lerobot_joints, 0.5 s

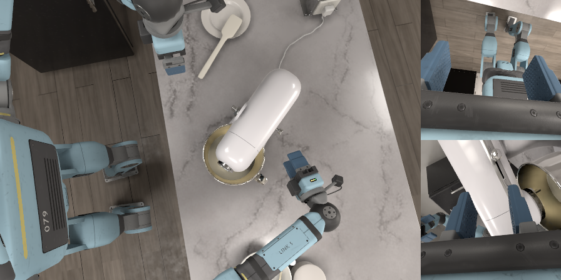R joints 96 8 -125 35 13 75 0, 811 -45 291, -16 92 -36, -8 -38 -92, 42. L joints 142 37 -116 93 -50 97 -131, 542 233 559, 0 0 -100, 0 -100 0, 94. Torso joints 403. Camera 560 -57 1160, 4 13 -99, 98 -20 1
{"right_j1.pos": 96.0, "right_j2.pos": 8.4, "right_j3.pos": -124.6, "right_j4.pos": 35.3, "right_j5.pos": 13.0, "right_j6.pos": 74.5, "right_j7.pos": -0.4, "right_grip.pos": 45, "left_j1.pos": 141.6, "left_j2.pos": 37.0, "left_j3.pos": -115.5, "left_j4.pos": 93.1, "left_j5.pos": -50.3, "left_j6.pos": 97.1, "left_j7.pos": -130.7, "left_grip.pos": 100, "t1.pos": 402.6}

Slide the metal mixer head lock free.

{"right_j1.pos": 92.5, "right_j2.pos": 5.5, "right_j3.pos": -123.2, "right_j4.pos": 31.0, "right_j5.pos": 13.1, "right_j6.pos": 67.9, "right_j7.pos": 15.0, "right_grip.pos": 45, "left_j1.pos": 141.6, "left_j2.pos": 36.9, "left_j3.pos": -115.5, "left_j4.pos": 92.9, "left_j5.pos": -50.3, "left_j6.pos": 97.2, "left_j7.pos": -130.7, "left_grip.pos": 100, "t1.pos": 401.5}
